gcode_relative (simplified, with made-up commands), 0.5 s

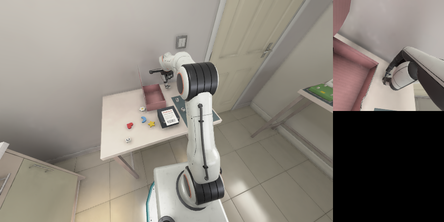R 795 5 54, -3 -12 -99, 100 -3 -3, 9, tips 21 45 176, 22 86 178, 10 63 90, -14 60 80, -31 59 73. Base. Camera 19 143 633, 64 -12 -76, -18 -98 0

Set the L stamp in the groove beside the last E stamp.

G91 G1 X-83.4 Y-50.1 Z16.4 A0.2 B1.7 C-31.1 S0.0
